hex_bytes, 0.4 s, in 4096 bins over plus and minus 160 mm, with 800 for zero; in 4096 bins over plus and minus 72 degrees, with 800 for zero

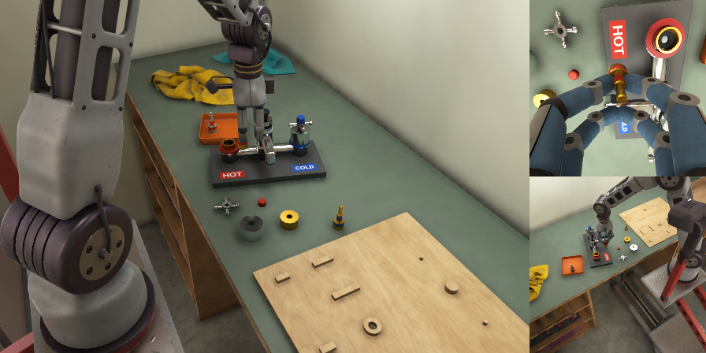R -35 554 825, 0 100 -1, -10 1 100, 6, tips 18 -9 146, 18 13 146, -18 5 145, -18 -5 145. Base. Camera 690, 0 64 77, 100 1 0

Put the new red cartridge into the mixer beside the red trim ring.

961ADB874800800800FFF800800800800800800800800800800800800800800800
